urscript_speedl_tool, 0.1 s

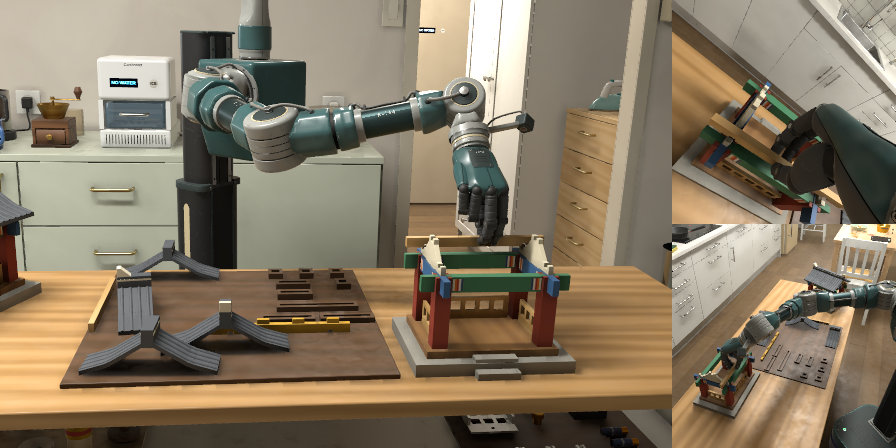R 245 306 1134, 0 100 -1, 16 -1 -99, 5, tips 14 35 124, 24 56 125, 6 55 125, -10 43 56, -22 41 51. Base. Camera 480, 1 25 97, 100 -3 0

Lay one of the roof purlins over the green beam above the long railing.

speedl(in_tool([0.005, -0.008, 0.032, 0.00, 0.00, 0.00]), a=5)
rq_move(255)
set_thumb([0.000, 0.000, 0.000])
set_index([0.000, 0.000, 0.000])
set_middle([0.000, 0.000, 0.000])
set_ring([0.000, 0.000, 0.000])
set_little([0.000, 0.000, 0.000])
set_base([0.000, 0.000, 0.00])
